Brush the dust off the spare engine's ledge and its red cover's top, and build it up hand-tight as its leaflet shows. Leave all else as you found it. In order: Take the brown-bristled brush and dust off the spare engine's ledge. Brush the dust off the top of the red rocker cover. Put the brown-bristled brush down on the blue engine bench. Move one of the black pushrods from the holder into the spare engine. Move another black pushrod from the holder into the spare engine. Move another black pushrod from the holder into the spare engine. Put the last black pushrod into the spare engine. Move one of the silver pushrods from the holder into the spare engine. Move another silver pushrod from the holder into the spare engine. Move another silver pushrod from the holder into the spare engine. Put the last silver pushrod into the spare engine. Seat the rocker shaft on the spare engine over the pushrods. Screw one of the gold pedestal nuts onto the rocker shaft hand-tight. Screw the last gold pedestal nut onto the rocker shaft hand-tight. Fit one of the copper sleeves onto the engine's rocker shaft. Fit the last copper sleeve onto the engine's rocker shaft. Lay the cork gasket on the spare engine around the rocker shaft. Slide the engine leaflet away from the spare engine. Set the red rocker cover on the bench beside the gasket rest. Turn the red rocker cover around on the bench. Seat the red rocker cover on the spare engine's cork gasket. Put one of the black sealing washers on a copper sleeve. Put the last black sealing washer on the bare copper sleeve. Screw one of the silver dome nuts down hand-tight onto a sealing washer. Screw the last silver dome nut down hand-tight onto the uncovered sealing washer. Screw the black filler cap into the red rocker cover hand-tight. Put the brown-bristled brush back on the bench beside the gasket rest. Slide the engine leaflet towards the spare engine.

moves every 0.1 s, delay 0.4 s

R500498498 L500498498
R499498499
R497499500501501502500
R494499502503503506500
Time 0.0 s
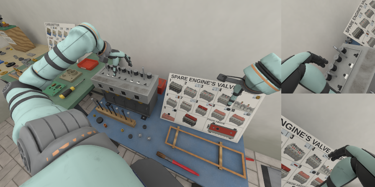C549 R584586313500600500570500571081t513490603i518589604m503589605e605533231 L472573353500600500430500429081t513510603i518411604m503411605e394556307 E545543

R490499505504505510500e499504502
R486498507506507514500e498503503
R481496509507509518500e498506504
R477495512507511522500e498509504
R474493514508514527500e498510504
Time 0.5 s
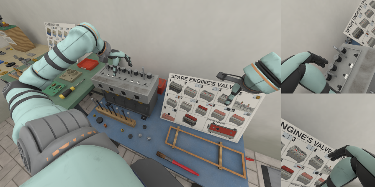C549 R582586314494600502573503569081t513490603i518589604m503589605e605534231 L472573353500600500430500429081t513510603i518411604m503411605e394556307 E545543

R472489516509516532500e498511504
R470485517508519536500e498513504
R470480519506521540500e497514505
R471474521505524546500e496515506
R473468521502526551500e496516505
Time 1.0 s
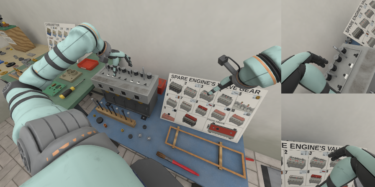C549 R568584322456587521580528554081t513490603i518589604m503590605e604537233 L472573353500600500430500429081t513510603i518411604m503411605e394556307 E545543

R477460521499526557500e496516505
R480454520496525561500e495512506
R484451517494520559500e495505505
R487450512494513551500e496495504
R491451508495509543500e497488504
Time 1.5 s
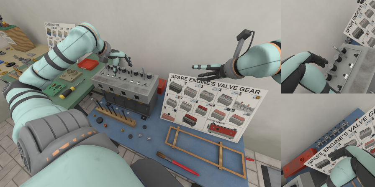C549 R551568335422527556547584525081t513490603i518589604m503590605e602544236 L472573353500600500430500429081t513510603i518411604m503411605e394556307 E545543

R496453508495508540500e497485503
R502454510495510539500e496483503
R509456512493512539500e495483503
R516460513491514540500e495483503
R521465513490516540500e495482502
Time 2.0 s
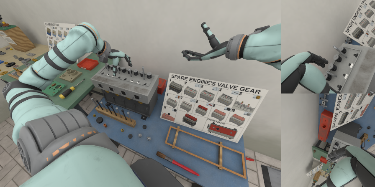C549 R544540345448467579459590511081t513490603i518589604m503590605e600543238 L472573353500600500430500429081t513510603i518411604m503411605e394556307 E545543

R527470513489517539500e494482503
R530477512487518538500
R531486510485519537500
R532492507484519536500e493483501
R530498503483519535500e493483500
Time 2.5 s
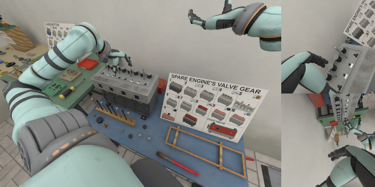C549 R554519353502462592410540518081t513490603i518589604m503590605e597532239 L472573353500600500430500429081t513510603i518411604m503411605e394556307 E545543

R527505498482519533500
R524509494482519532500
R524512490482519531500e493484500
R525515486481520530500e494487500
R526517483481521529500e495489497
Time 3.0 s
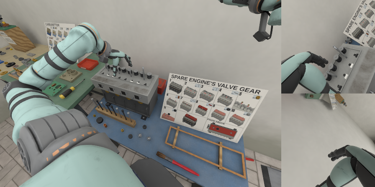C549 R573517358547509588414484548081t513490603i518589604m503590605e594523239 L472573353500600500430500429081t513510603i518411604m503411605e394556307 E545543

R526518479482520529500e497490498
R522515477483519527500e497490496 L500498499
R516512475483518525500e496491498
R510510475485515523500e497492498
R505506477487513521500e497493498
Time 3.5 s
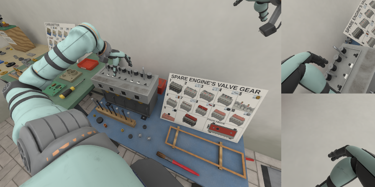C549 R587527351552566554456467583081t513490603i518589604m503590605e592514237 L472573353500600500430500429081t513510603i518411604m503411605e394556307 E545543

R502504479488511519500e497496500
R500501481489509517500e497497500
R499499483491507514500e498498500
R498498485493506512500e498497500
R498498487494504510500e498498501
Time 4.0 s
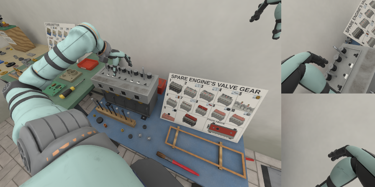C549 R593535338526595518495483598081t513490603i518589604m503590605e591509235 L472573353500600500430500429081t513510603i518411604m503411605e394556307 E545543

R498498490496503507500e499499500
R498498493497502504500
R499498496498501502500
hold
hold
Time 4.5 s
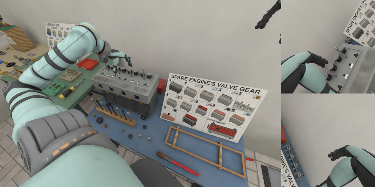C549 R592535330503600502509498600081t513490603i518589604m503590605e591507233 L472573353500600500430500429081t513510603i518411604m503411605e394556307 E545543

hold
hold
R499498497
R499497496
R500497496
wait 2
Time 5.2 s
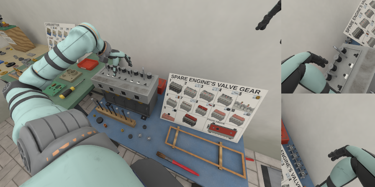C549 R591535329500600500511500599081t513490603i518589604m503590605e590506233 L472573353500600500430500429081t513510603i518411604m503411605e394556307 E545543

hold
B499498507
B497495519
B495492533
B493489545
B492485556
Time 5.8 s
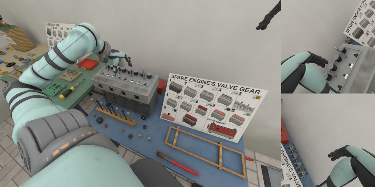C549 R591535328500600500511500599081t513490603i518589604m503590605e591506233 L472573353500600500430500429081t513510603i518411604m503411605e394556307 E545543

B491483564
B490482569
B490482571
B490482570
B491483565
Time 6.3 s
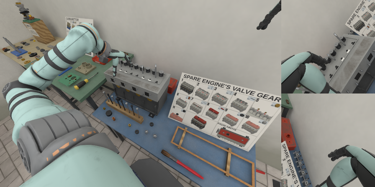C549 R591535328500600500511500599081t513490603i518589604m503590605e591506232 L472573353500600500430500429081t513510603i518411604m503411605e394556306 E545543

B492485557
B493488548
B494491536
B496494522
hold
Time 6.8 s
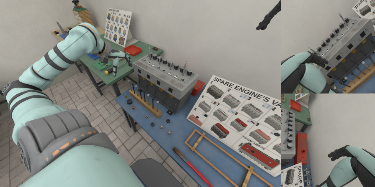C549 R591535328500600500511500599081t513490603i518589604m503590605e591506233 L472573353500600500430500429081t513510603i518411604m503411605e394556307 E545543

hold
hold
hold
hold
hold
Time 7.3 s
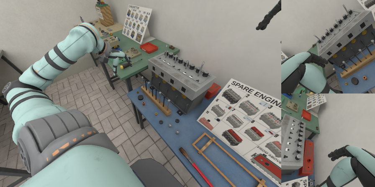C549 R591535328500600500511500599081t513490603i518589604m503590605e591506234 L472573353500600500430500429081t513510603i518411604m503411605e394556308 E545543

E491504
E467512
E434525
E402537
E379546
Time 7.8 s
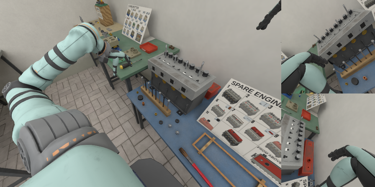C549 R591535328500600500511500599081t513490603i518589604m503590605e591506233 L472573353500600500430500429081t513510603i518411604m503411605e394556307 E545543

E370549
E376547
E396539
E429527
hold
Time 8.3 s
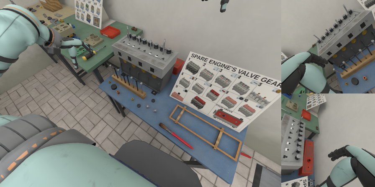C559 R548531357500600500474500596081t513490603i518589604m503590605e582502268 L428569336500600500460500408081t513510603i518411604m503411605e371552265 E523551

hold
hold
hold
hold
hold
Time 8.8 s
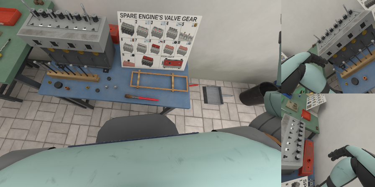C571 R478527367500600500430500571081t513490603i518589604m503590605e552498307 L384566290500600500511500401081t513510603i518411604m503411605e370549201 E494563

hold
Lm500501500
Li498500500m500513500
Li497500500m500540488
Li496500500m501547471
Li497500500m502537460
Li498500500m502517468
hold
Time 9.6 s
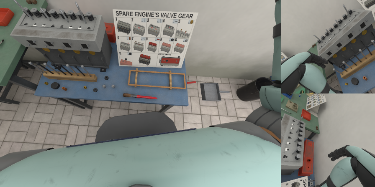C571 R476527367500600500429500570081t513490603i518589604m503590605e550498308 L383565289500600500512500401081t513510603i517411604m503418605e370549199 E493563

hold
Lm500500498
R508501497500501500500 L505504501t500495501i500505501
R520505494500503500500 L511515506500501500500t500491500i499510498
R533508491500504500500 L518526510500502500500t500488495i500511495
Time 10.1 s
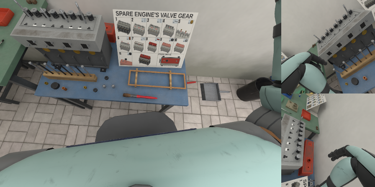C571 R476527367500600500429500570081t513490603i518589604m503590605e550498308 L383565289500600500512500401061t513510603i513411604m505463564e370549199 E493563

R543511488500506500500 L523535514500502500500t500487489i500512489
R548513487500507500500 L525539516501502500500t500488487i500511488
R549512487499507500500e545496488 L526539517501503500500t500489491i500510492e496507520
R548512487499507500500e542498486 L528537519501503500500t501489495i501510496e495507527
R548513487499507500500e541501484 L530535520501503500500t501490498e496510533
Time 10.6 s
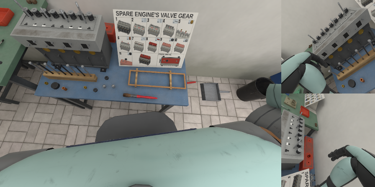C571 R486531364501600501432500573081t513490603i518589604m503590605e561497307 L388575292500600499511499401044t513499602i513423601m505463562e370549200 E493563

R549514487499507500500 L533533520t501495499i501505500e499520536
R549513486499506499500 L537529519501502499500t500498500i500505500e504533537
R549513486499507499500 L542525515501503499500e510541535
R549515486499507500500 L546523510501503500500e515544533
R548515485499507500500 L548521505501503500500t500497500e519543530
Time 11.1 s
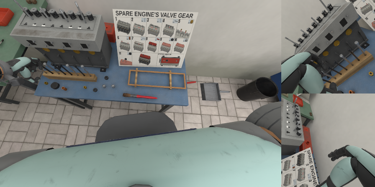C571 R512539357500600501443499582081t513490603i518589604m503590605e587495299 L403597303500600499506499400020t514483591i514438591m505463562e367552213 E493563

R548516485499507499500 L549520500500503500500t500499499i500502499e522541526
R547516486499507499500 L549519497500503500500t500494498i501507498m500500498
R547515485500507499500 L549518494500503499500t500499500i500501500m500501500
R547516485500507499500 L548517492500503499500t500496499i500503499m500500499
R545515485499506500500 L548516491501503500500t500501501i499496501m500500501
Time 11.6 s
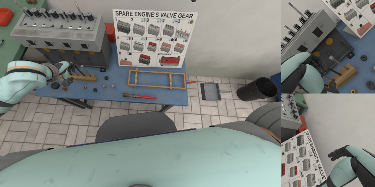C571 R538547350500600501454499589081t513490603i518589604m503590605e608499286 L427612309500600500501500400015t514481591i514442591m505463562e373573232 E493563

R539513487499505500500 L548516491
R529509490 L548516490500502500500
R517505494 L548515489500503499500
R506501497 L547515488500503499500e537520508
L547514488500503500500e536517507
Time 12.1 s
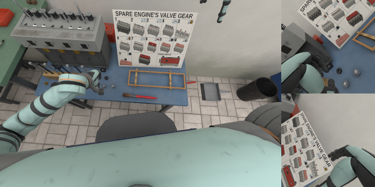C571 R563557342500600501466499594081t513490603i518589604m503590605e623509269 L454622306500600500496500400011t514477590i515445591m505464562e389594242 E493563

L547515488500503500500e537515505
L546517488500502499500e534512504
L544520488500502499500e531509504
L536520489500502499500e524505504
L522519493
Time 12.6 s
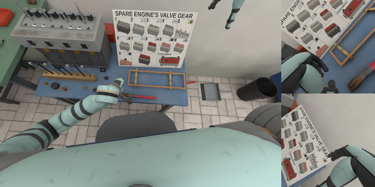C571 R570559340500600500467500594081t513490603i518589604m503590605e627512262 L481632300499600500491500400013t514479591i514442591m505463562e411608246 E493563

L510514496
L502506498
hold
hold
hold
